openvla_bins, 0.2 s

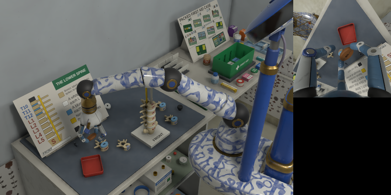R -223 168 1587, 3 79 61, -84 -30 44, 47, tips 0 -28 144, 31 14 146, -30 13 146. Base. Camera 2102, -1 -79 -61

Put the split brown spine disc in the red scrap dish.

123 158 147 124 129 119 58 128 128 128 128 128 128 128 128 128 128 128 128
